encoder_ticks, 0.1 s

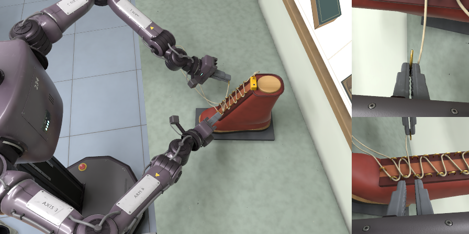R joints 84 33 -114 91 10 -9 21, 642 49 161, 61 73 -30, 48 -4 87, 12. L joints 91 53 -115 96 -10 -33 19, 699 226 145, 87 -9 -49, -49 4 -87, 3. Torso joints 712. Base. Camera 565 -500 1103, -5 51 -86, 100 -3 -8
3008,2428,752,3083,2163,1951,2282,12,3085,2647,740,3140,1936,1675,2264,3,712,0,0,2048

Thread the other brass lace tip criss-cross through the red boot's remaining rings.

3011,2381,757,3052,2153,1935,2301,12,3090,2617,739,3146,1923,1647,2288,0,712,0,0,2048
